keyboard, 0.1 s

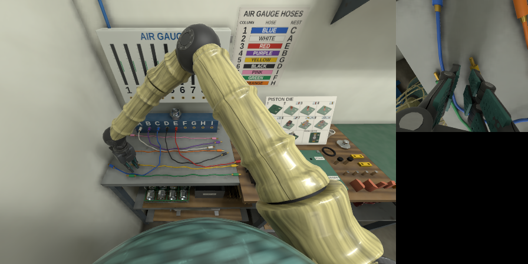R -352 667 421, 0 100 0, 64 0 77, 18. Base. Camera 1564, 0 70 72, 100 0 0

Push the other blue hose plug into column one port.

> a1 r9 w1
